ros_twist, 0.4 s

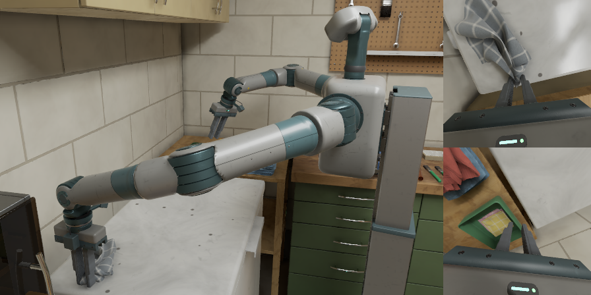R 675 -277 190, 38 -1 -93, 44 88 17, 25. L 636 626 20, 1 0 -100, -100 -8 -1, 21. Base. Camera -35 1243 665, 38 -87 -30, -91 -40 1

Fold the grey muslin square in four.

right_twist: {linear: {x: 0.000, y: 0.000, z: 0.000}, angular: {x: 0.00, y: 0.00, z: 0.00}}
right_gripper: {position: 0.025}
left_twist: {linear: {x: -0.001, y: -0.001, z: -0.002}, angular: {x: 0.00, y: 0.00, z: 0.01}}
left_gripper: {position: 0.021}
cmd_vel: {linear: {x: 0.000, y: 0.000}, angular: {z: 0.000}}
